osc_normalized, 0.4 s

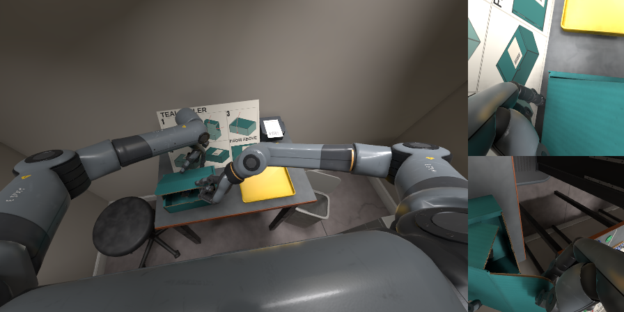R 363 67 1075, 42 85 -32, -75 12 -65, 0, tips 17 39 123, 24 51 125, 6 45 63, -14 43 57. L 498 109 966, -53 48 -70, -53 46 72, 72, tips 17 13 122, 29 -107 123, 6 -44 75, -13 -40 67. Base. Head -9 57. Camera 118 -11 1615, 53 -8 -84, -15 -99 0

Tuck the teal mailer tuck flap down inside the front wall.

[-0.036, -0.009, -0.166, 0.012, -0.434, 0.012, 1.00, 0.000, 0.000, 0.000, 0.000, 0.000, 0.000, 0.000, 0.000, 0.000, 0.000, 0.000, 0.000, -0.002, 0.003, 0.003, 0.003, -0.007, 0.005, -0.45, 0.000, 0.000, 0.000, -0.004, 0.027, 0.001, 0.000, 0.000, 0.000, 0.000, 0.000, 0.000, 0.000, 0.000, 0.000, 0.000, 0.000]
